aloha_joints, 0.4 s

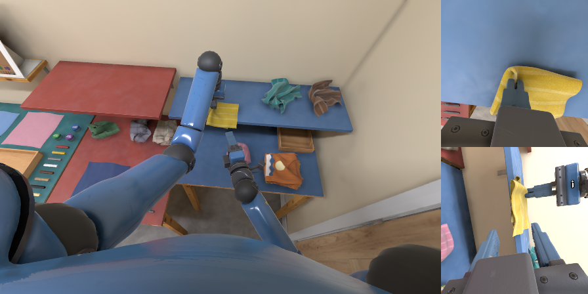R joints -37 -14 116 -43 -29 -48, 500 15 1138, 94 31 -16, 15 6 99, 54. L joints -12 41 79 -2 -111 10, 661 97 1160, 16 -1 -99, -2 -100 0, 2. Torso joints 843. Base. Camera 97 7 1754, 51 6 -86, 11 -99 0
[-0.211, 0.709, 1.377, -0.029, -1.932, 0.181, 0.02, -0.654, -0.245, 2.021, -0.747, -0.498, -0.843, 0.58, 0.843, 0.000, 0.000, 0.000]

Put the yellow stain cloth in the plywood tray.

[-0.210, 0.708, 1.377, -0.028, -1.932, 0.182, 0.00, -0.876, -0.120, 1.829, -1.313, -0.827, -0.283, 0.64, 0.843, 0.000, 0.000, 0.000]
